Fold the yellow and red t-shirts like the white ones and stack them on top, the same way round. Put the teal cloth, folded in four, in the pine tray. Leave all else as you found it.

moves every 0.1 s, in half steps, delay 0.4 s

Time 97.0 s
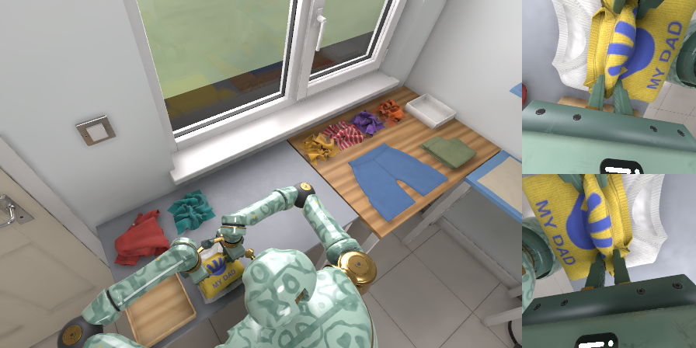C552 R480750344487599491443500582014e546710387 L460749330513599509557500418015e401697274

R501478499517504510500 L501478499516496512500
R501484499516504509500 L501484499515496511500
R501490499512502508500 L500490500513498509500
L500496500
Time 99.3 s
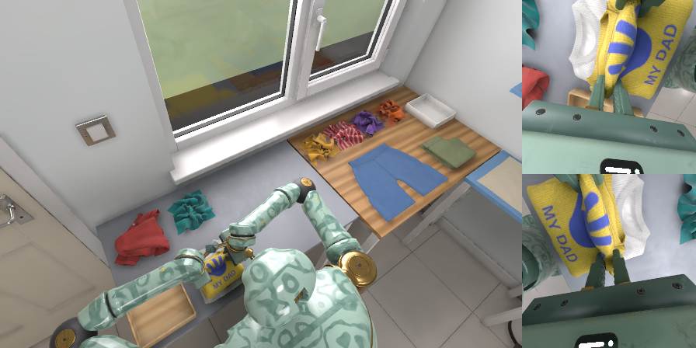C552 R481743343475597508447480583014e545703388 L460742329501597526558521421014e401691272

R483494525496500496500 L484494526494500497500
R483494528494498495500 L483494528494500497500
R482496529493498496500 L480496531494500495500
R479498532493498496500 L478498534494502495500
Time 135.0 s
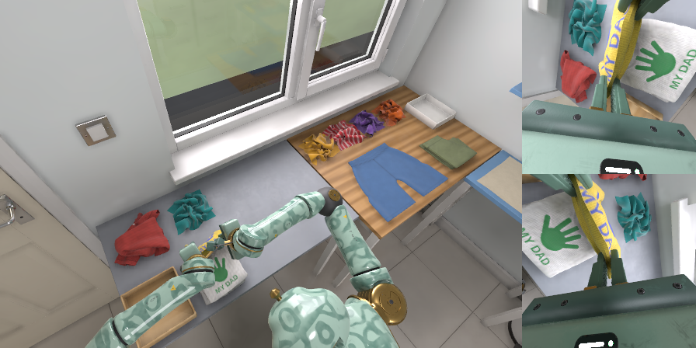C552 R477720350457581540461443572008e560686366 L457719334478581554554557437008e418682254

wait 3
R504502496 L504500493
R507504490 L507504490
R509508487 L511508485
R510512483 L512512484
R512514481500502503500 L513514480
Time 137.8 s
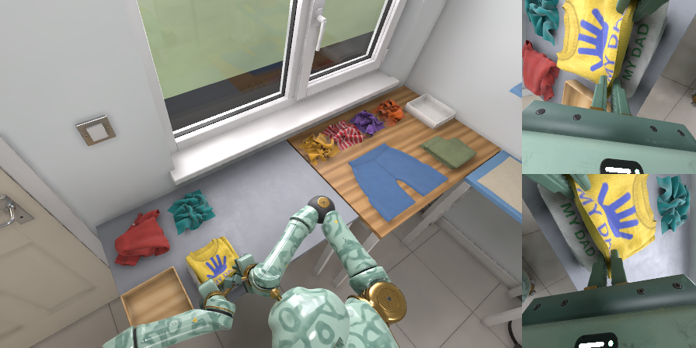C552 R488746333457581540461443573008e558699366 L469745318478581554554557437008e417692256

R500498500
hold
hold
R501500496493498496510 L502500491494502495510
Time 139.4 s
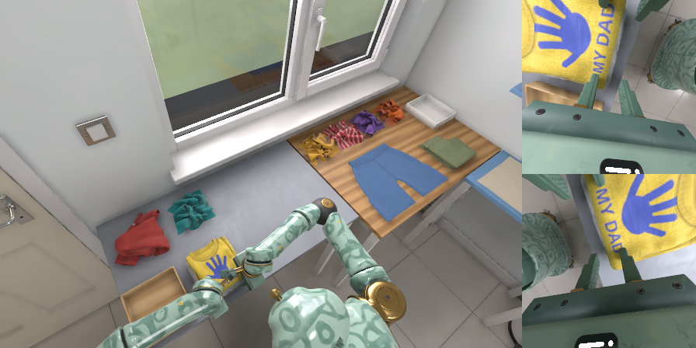C552 R494746325478597504446484583034e561704368 L475745309504597523558516420034e415690252

R480432531 L479432532
R484456523 L484458523
L495484509
hold
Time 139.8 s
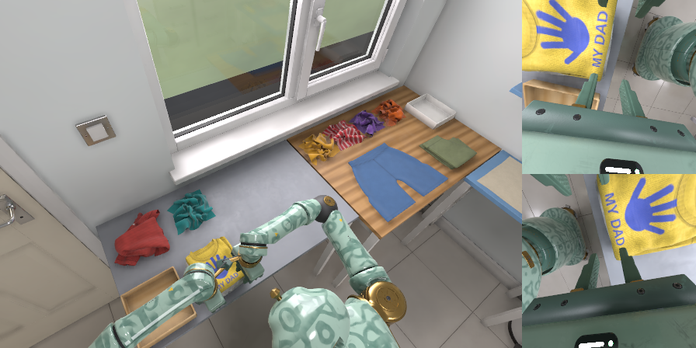C552 R494735325487599492443499582034e560699367 L475734309512599510557501418037e416684252

hold
hold
B501502500
B503505500
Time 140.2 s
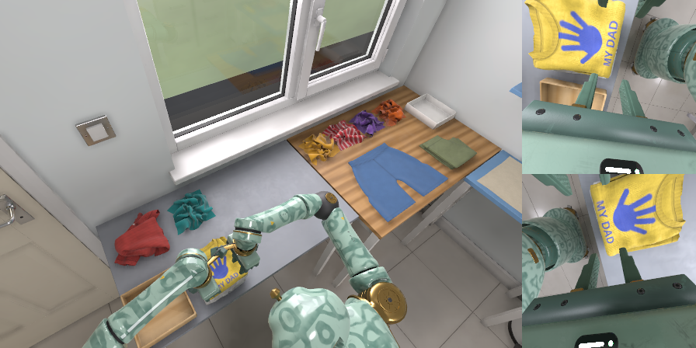C552 R491728329487599491443500582034e559693367 L472727313513599509557500418037e418680253

B506508500
B508512500
B511515500
B513518499
R500498500 B515522499
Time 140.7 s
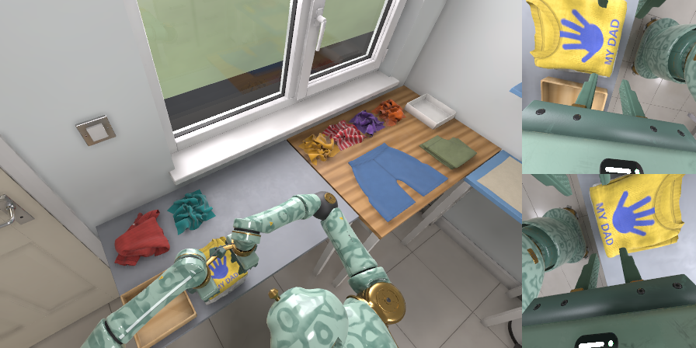C552 R490728329487599491443500582034e558693367 L470727313513599509557500418037e417680253

B516524499
B517526500
B518528500
B520529499
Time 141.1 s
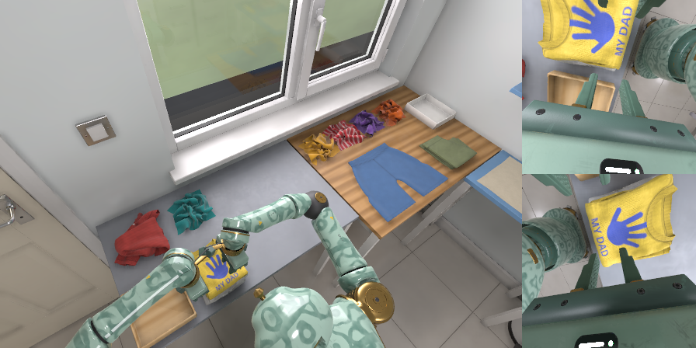C552 R482728329487599491443500583034e551693367 L462727313513599509557500418037e409680253

B521530499
B521530500
B520530500
B520530500
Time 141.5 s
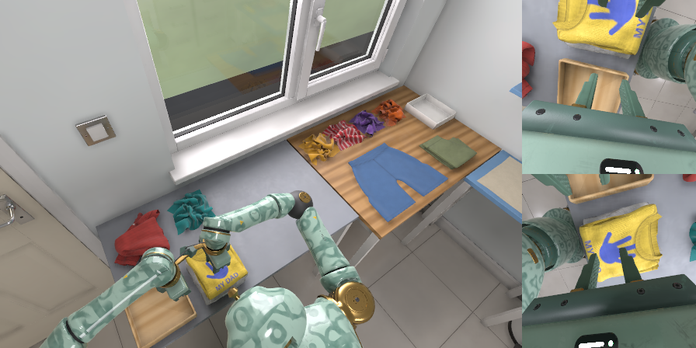C552 R468728329487599491444500583034e538693367 L449727313513599509556500417037e396680253

B520530499
B519528499
B518525500
B516523500
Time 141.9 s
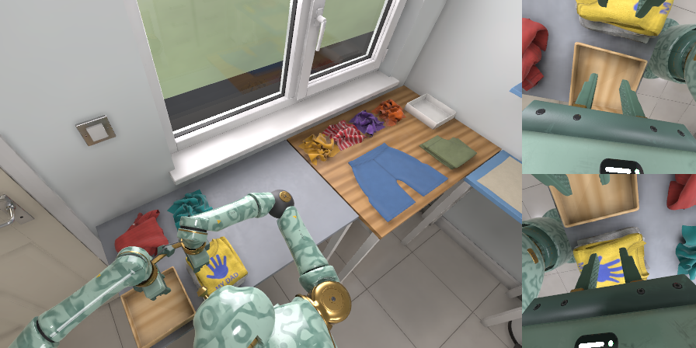C552 R453728329487599491444500583034e523693367 L434727313513599509556500417037e381680254

B514521500
B512518499
B510515500
B508512500
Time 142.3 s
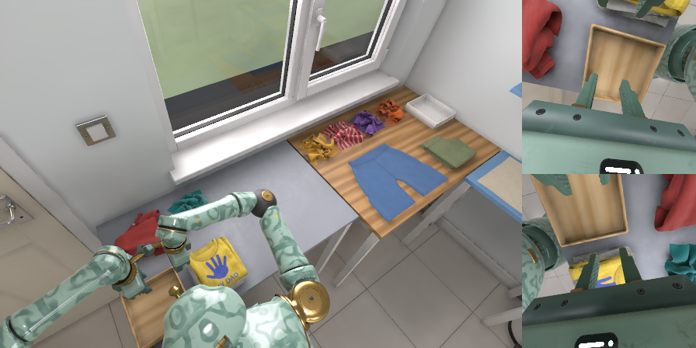C552 R440728330487599491444500583034e509693367 L420727314513599509556500417037e367680254

B506508500
B503504500
hold
hold
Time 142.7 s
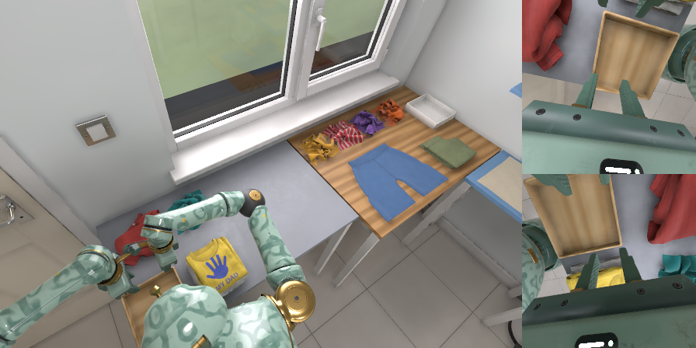C552 R431728330487599491444500583034e500693367 L412727314513599509556500417037e358680254

hold
hold
hold
hold
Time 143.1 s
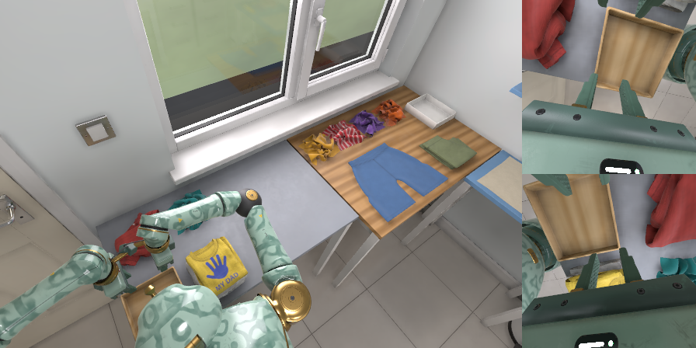C552 R429728330487599491444500583034e498693367 L410727314513599509556500417037e355680254

R500498506500500500503 L500498503500494500500
R499500516 L500500506499490501500
R500500524 L500500508499484501500
R499500528501498499500 L499500510497482500500
R499498531 L499498513497478500500
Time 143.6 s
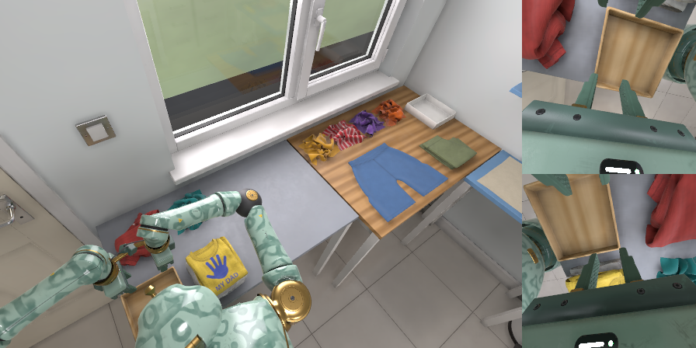C552 R429728330487599491444500583035e498693367 L410727314513599509556500417037e355680254

R497500536501498499500 L499498516497474500503
R498500541501498499503 L498500517497472503500
R497500545 L498500517496470502500
R497500548501498499500 L498500520496468502500
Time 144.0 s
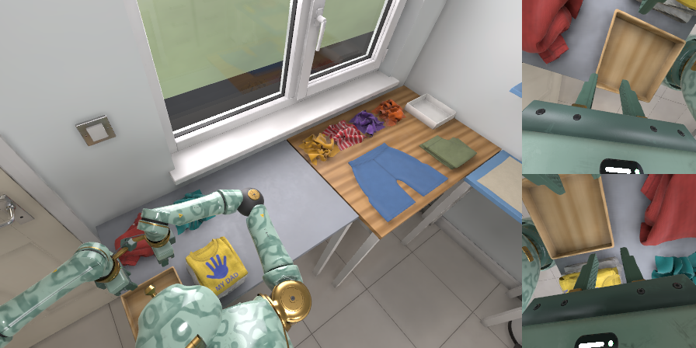C552 R429728335488599492443500582037e499692368 L410727316512599509566499425037e356678255

R498500550 L498500520496466502500
R498500552503498500500 L498500520496464502500
R497500554503498500504 L498500520497464503504
R495498553501498499500 L498500520497464503500
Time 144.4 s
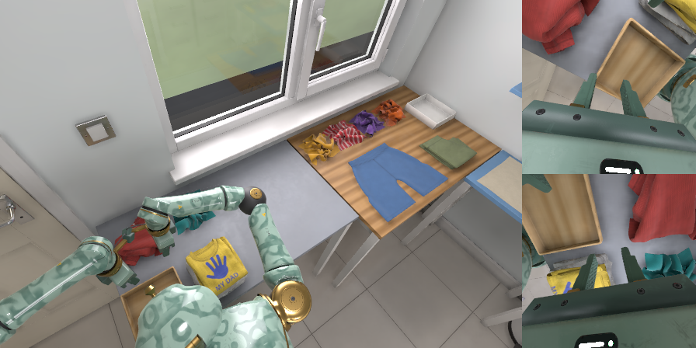C552 R428728344489599492442500582040e501691368 L409727320509599508580498440040e358676258

R497500554501498499500 L498500523496464502505
R497500554 L498498523496464502500
R497500554501498499500 L500500521496464502500
R497500551501496499500 L498500520496466502500
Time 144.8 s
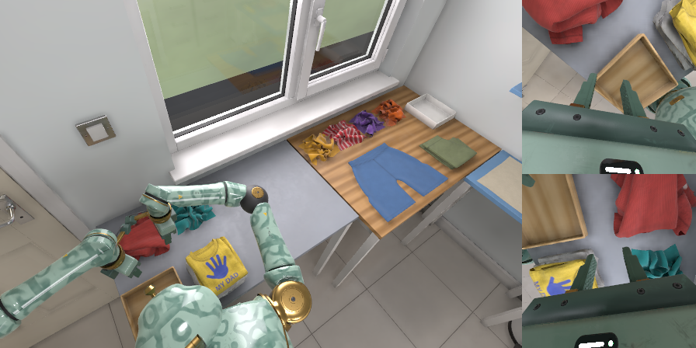C552 R427728356490599493441500581044e502689369 L408727324505600507593498463044e361672262

R495500550503496500503 L497500519496466502503
R497500548503498500500 L499498518499466501500
R497500545501498499504 L499498518499468501500
R496500543 L499498516497472503500
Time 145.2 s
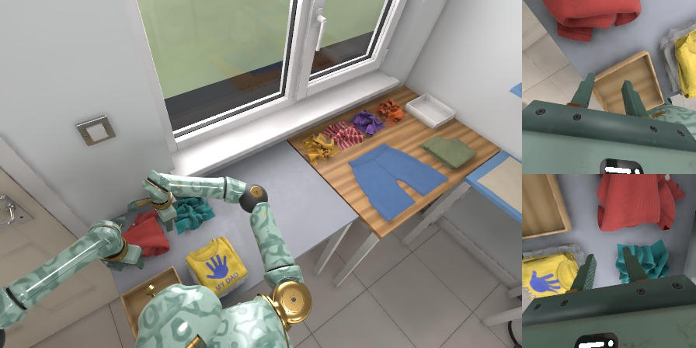C552 R426729367492599493439501580044e502688368 L408728329503600505599498488045e365669266

R495500538 L498500514496474502500
R499500534503500500500 L499500513497476500500
R499500528 L499500513499480501503
R497498524 L500498508499484501500
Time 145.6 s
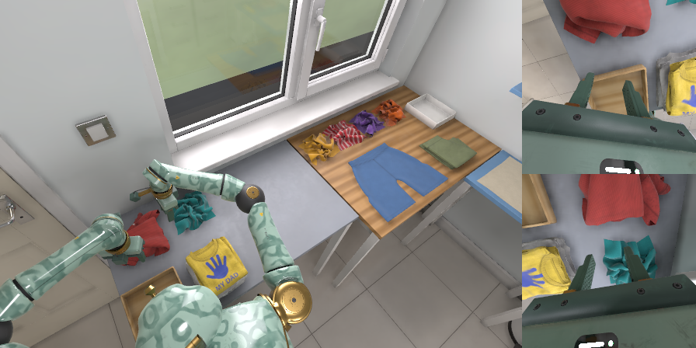C552 R425729377493600493438501578048e500686367 L407728333501600503599498512048e369666269

R498498520500498500500 L500498506499488501500
L500500503500492500500
hold
R501498499
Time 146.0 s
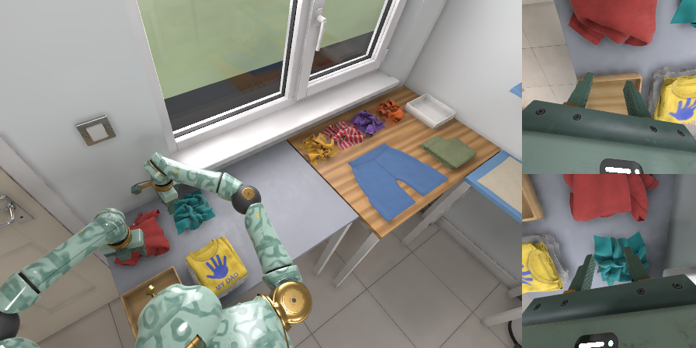C552 R424729384493600494437500578048e497686366 L407728336500600501596500528051e372664272

hold
hold
hold
hold
hold
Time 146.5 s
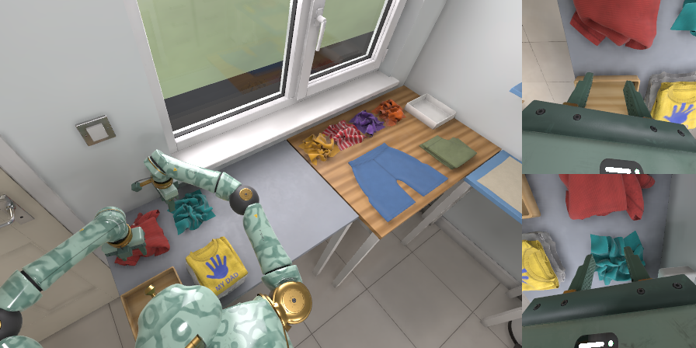C552 R424729387493600494437500578048e495685365 L407728337500600500594500533051e373664273

hold
R499498499
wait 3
L507502507500500500497
L515506516500498500500
L521514524500496500500
L524520527500496500500
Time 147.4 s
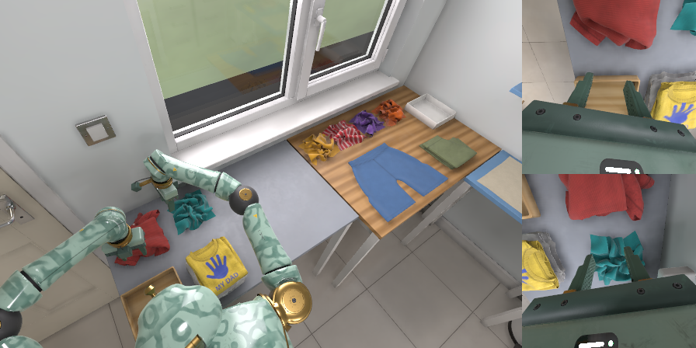C552 R424729387493600494437500578048e495685365 L407728337500600500594500533051e373664273

L526526531501494501500
L524530533501494501488
L524538533500494500500
L521542530500494500496
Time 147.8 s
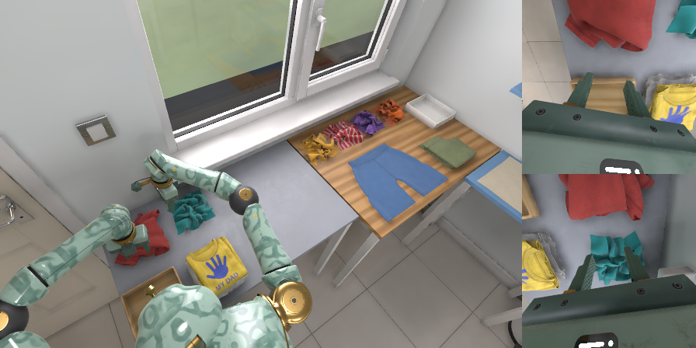C552 R424729387493600494437500578048e495685365 L410730340500600500594500534051e375665276

L517546526500494500500
L512546522503494500500
L507546520
L505544515
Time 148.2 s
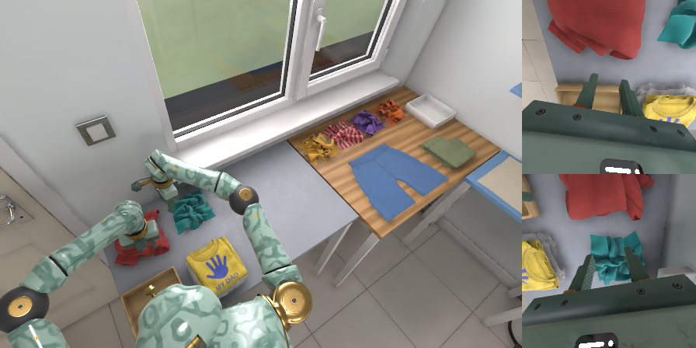C552 R424729387493600494437500578048e495685365 L414736347500600499592500538036e381669284

L503538511
L502530507
L500516503
L500504500
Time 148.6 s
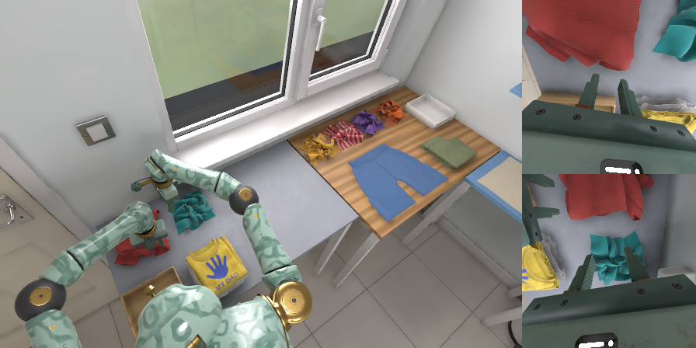C552 R424729387493600494437500578048e495685365 L417746352500600500591500542032e384676289

hold
hold
L501508499
L500518497
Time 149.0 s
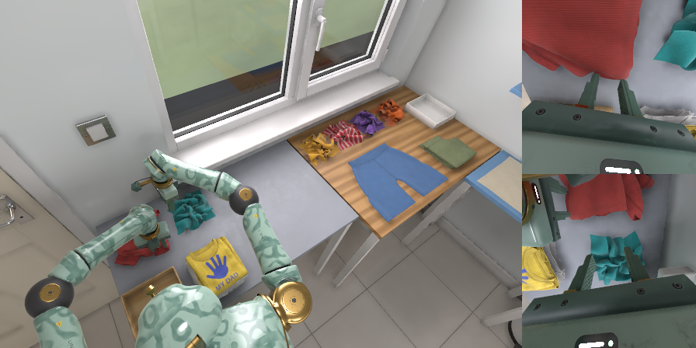C552 R424729387493600494437500578048e495685365 L417753354500600500591500542032e385680291

L499528499
L497530500
L500528503
L500522503
L500512503500500500500
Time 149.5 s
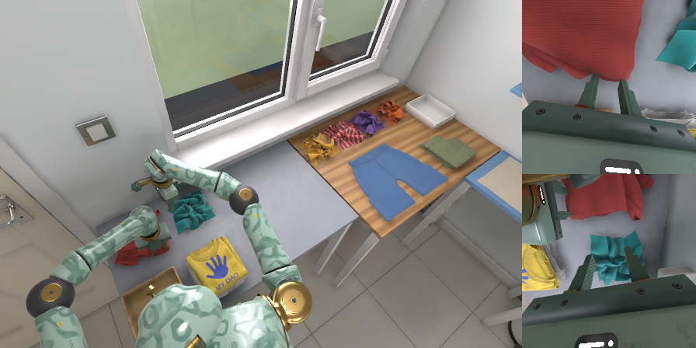C552 R424729387493600494437500578048e495685365 L417756354500600500591500542032e384681292

hold
hold
R501500499
hold
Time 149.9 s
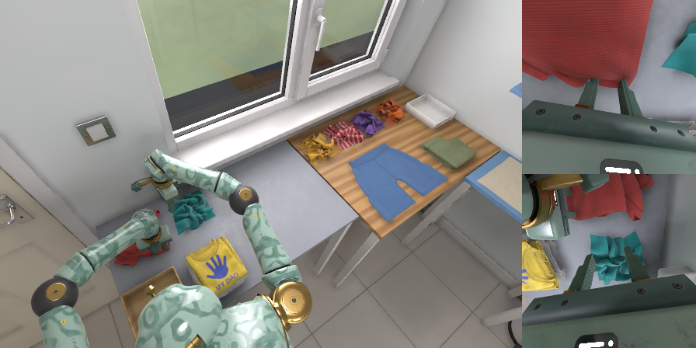C552 R424729387493600494437500578048e495685365 L417761355500600500591500542032e385685293

hold
hold
L500502500
L501504499
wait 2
L500504500
hold
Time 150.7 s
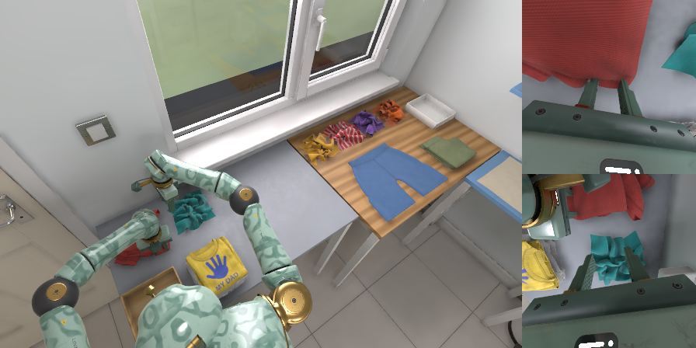C552 R424729386493600494437500578048e495685365 L417761355500600500591500542032e385686293

hold
L500506497499500501497
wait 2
L499504499
L499504499499500501495
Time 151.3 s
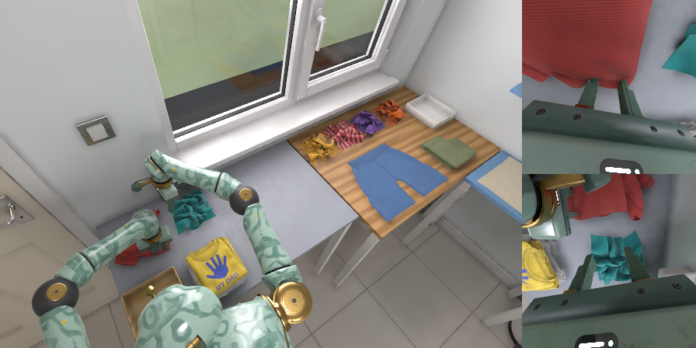C552 R424729386493600494437500578048e495685365 L417761355500600500591500542032e385686293

L499506499
L499506499499500501497
hold
L499504499500500500495
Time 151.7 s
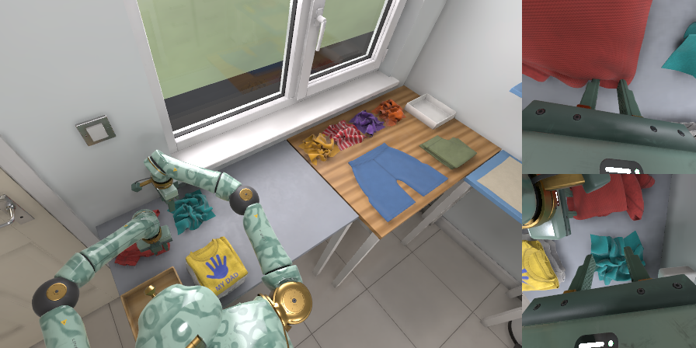C552 R424729386493600494437500578048e495685365 L417761355500600500591500542025e385686293

hold
L498506496499500501496
hold
L499506499499500501496
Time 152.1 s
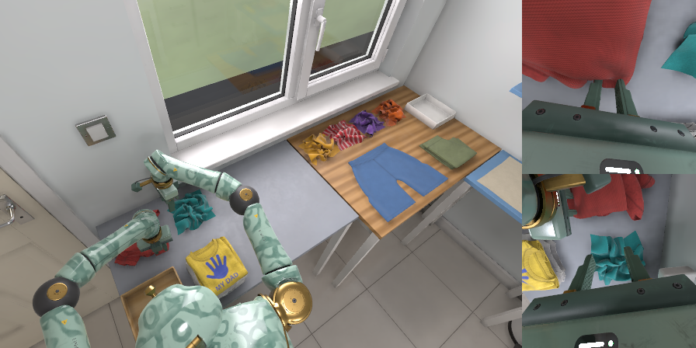C552 R424729386493600494437500578048e495685365 L417761355500600500591500542018e385686293

L499506499
L497504497499500501497
L497506497
hold
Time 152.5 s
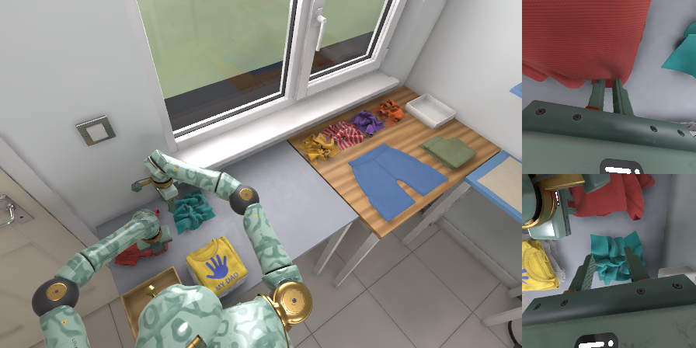C552 R424729386493600494437500578048e495685365 L417761355500600501591500542011e384686293

hold
hold
hold
L499504499
hold
L499506499
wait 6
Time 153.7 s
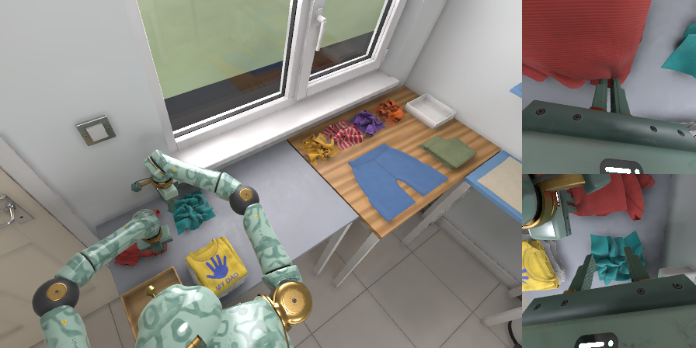C552 R424729386493600494437500578048e495685365 L417761355500600500591500542007e385686293

hold
hold
hold
hold
hold
L497504497
hold
L499506499
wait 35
L500504497497500500497
L500504494497500500505
L502504491
L507502490
L511502488
L512504484
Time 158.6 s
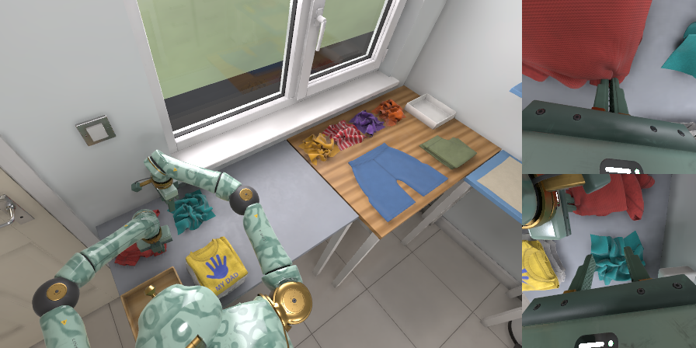C552 R424729386493600494437500578048e495685365 L417761355500600500591500542003e385686293

L515504481
L516502479
L516502479
L516502479
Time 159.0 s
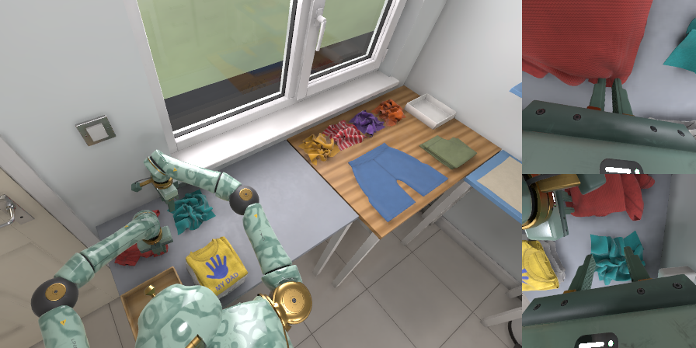C552 R424729386493600494437500578048e495685365 L418761353500600500591500542012e384685293

L510498483
L506492487
L501482487
L497472489500500500510
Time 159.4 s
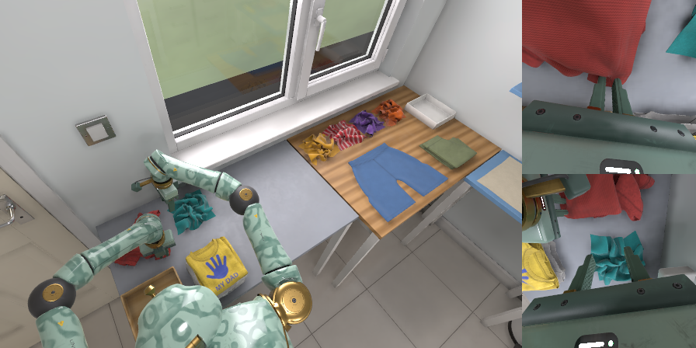C552 R424729386493600494437500578048e495685365 L421761350500600500591500542012e384684292

L492468490
L493468493500500500507
L493472493
L494474492500500500504
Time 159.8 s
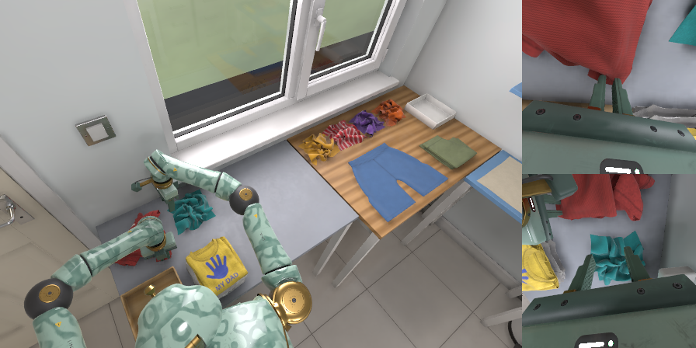C552 R424729387493600494437500578048e495685365 L422760347500600499591500542012e383682291

L494478492
L494482495
L497488497
hold
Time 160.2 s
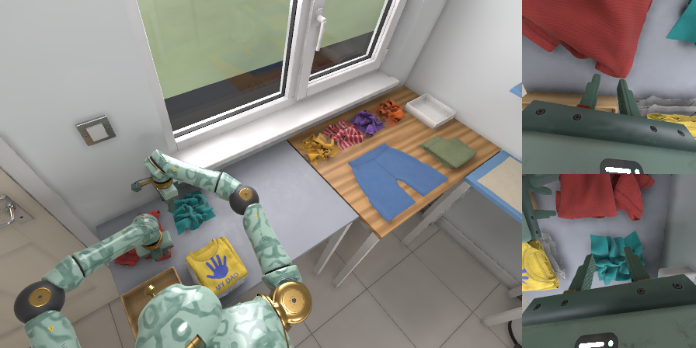C552 R424729386493600494437500578048e495685365 L421753346500600500591500542029e381678288

hold
hold
L502504504500502497500
L502508510503506494503
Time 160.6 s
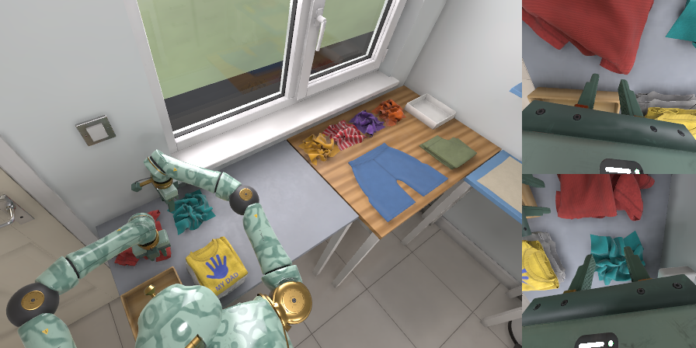C552 R424729386493600494437500578048e495685365 L419750345500600500591500542033e380675287

L501516514502508491500
L501522514504508490500
L499532513505508488500
L499534510507508490500
L499534504503504494500
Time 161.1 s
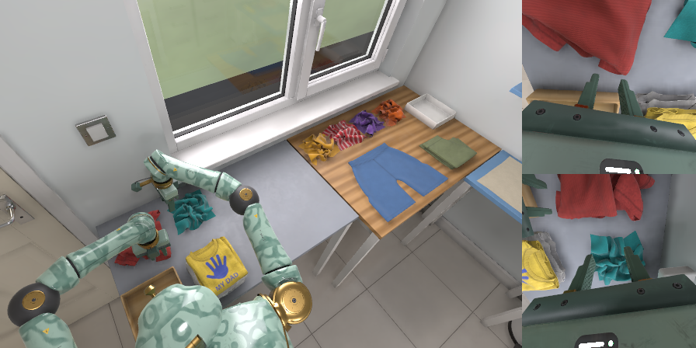C552 R424729386493600494437500578048e495685365 L420751346502600500592498540035e380677287

L499530501
L500520500
hold
hold
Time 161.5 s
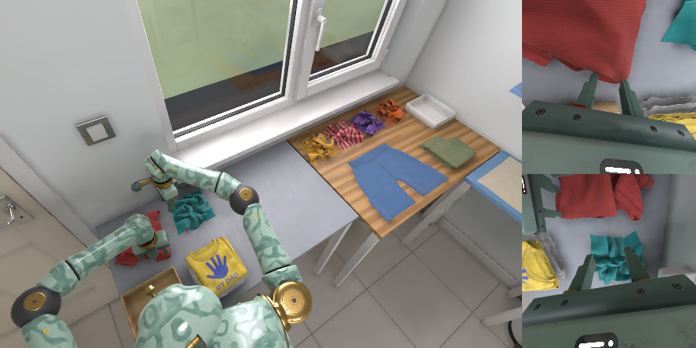C552 R424729386493600494437500578048e495685365 L419757349510599503593490534036e377684287

hold
L500500500
L500502500
L501504499
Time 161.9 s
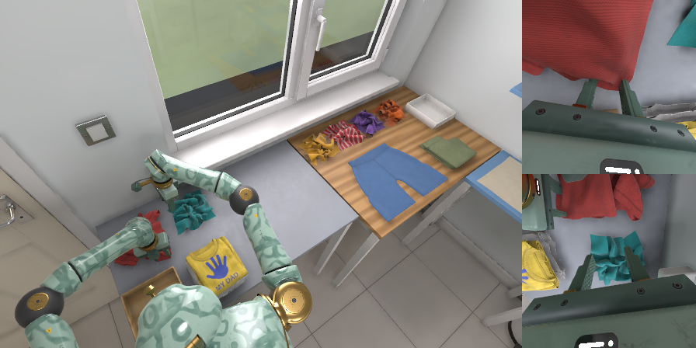C552 R424729386493600494437500578048e495685365 L419761349510599503593489534036e377687287

L501504499
L501504499
L501506499
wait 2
L501504499500500500495
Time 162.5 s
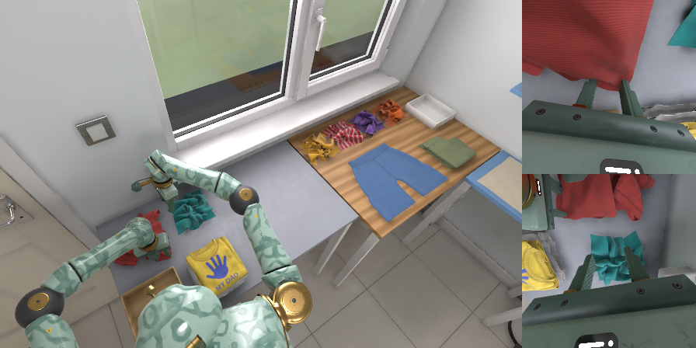C552 R424729386493600494437500578048e495685365 L419762349510599503593489534036e377687287

L503504500
L504506501500500500495
L506504500
L506504500500500500496
hold
L504504501500500500496
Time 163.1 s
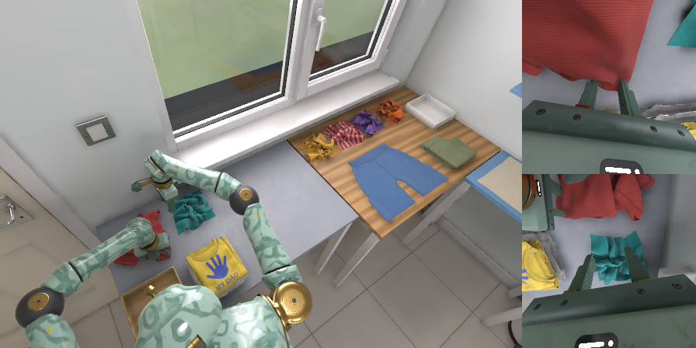C552 R424729386493600494437500578048e495685365 L419762349510599503593489534028e377687288

L506504500
L506504500500500500496
L506506500
L506506500499500501495
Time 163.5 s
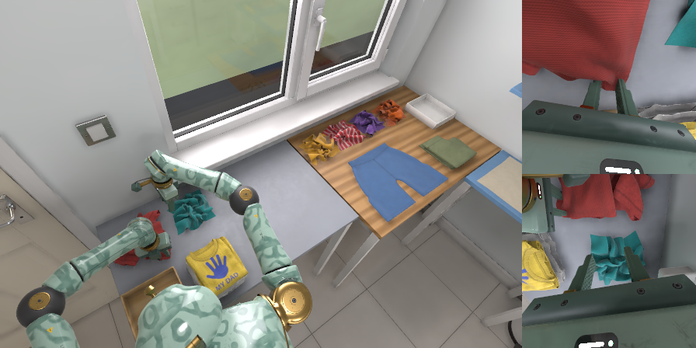C552 R424729386493600494437500578048e495685365 L420762349511599504593489534021e377688288

L506504500
L504504501500502500496
L506506500
L506506500500500500495
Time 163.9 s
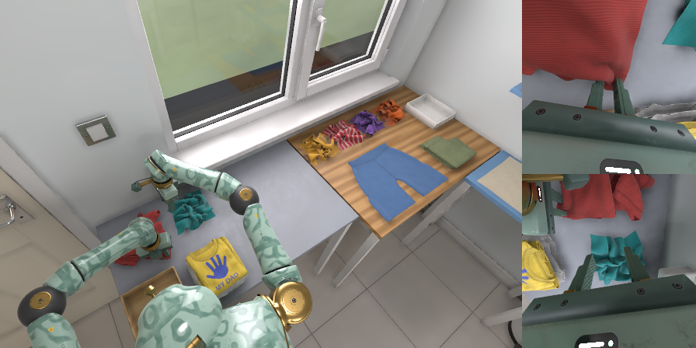C552 R424729386493600494437500578048e495685365 L421762350511599504593489534014e378688288

L506504500497500500495
L504504501
L504506501500500500500
hold
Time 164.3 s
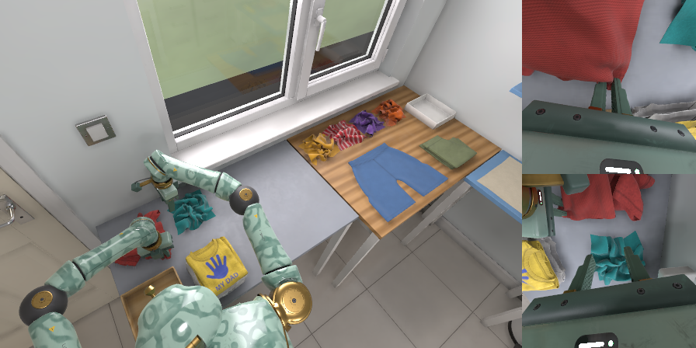C552 R424729386493600494437500578048e495685365 L422761350511599504593489534004e378688289

L501506499500500500490
hold
hold
L501494499499500501500
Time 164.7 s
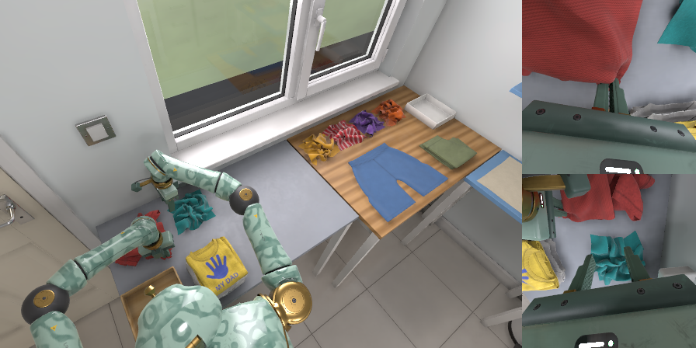C552 R424729386493600494437500578048e495685365 L423761351511599504593489534004e379688289

L500484497497498503500
L500472497499496504500
L498462496499494504500
L494454495497494506500
L493452493497492506500
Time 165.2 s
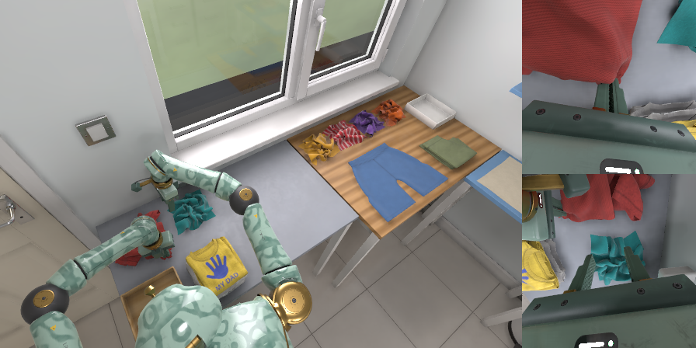C552 R424729386493600494437500578048e495685365 L423761350510599503593489534003e379687289

L490448493500492506500
L488446492503490508500
L483444490506488508500
L478444488508488510500
